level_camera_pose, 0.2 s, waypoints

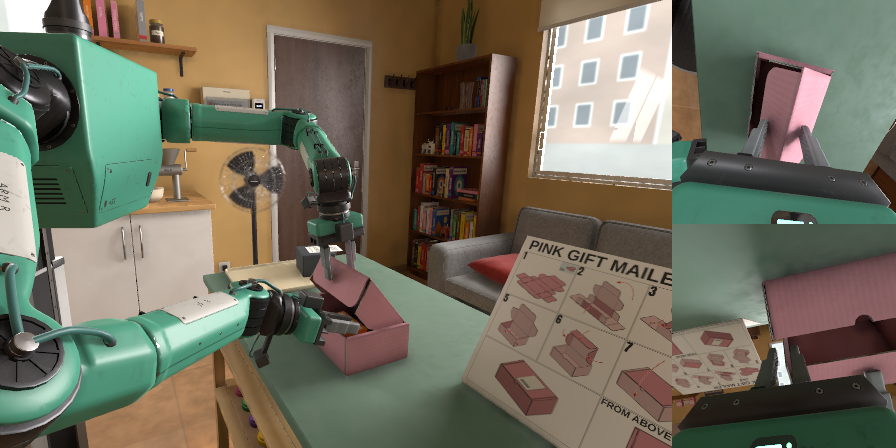R 26 335 674, 83 34 44, -46 -2 89, 19. L 12 273 805, 10 99 6, 86 -12 49, 47. Base. Camera 436, 0 21 98, 100 -1 0
R507584418583534544454498589019 L503568451510599506586488549047 B500500500

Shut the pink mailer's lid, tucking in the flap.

R504583413573556539453499588019 L503569451514599508585484550040
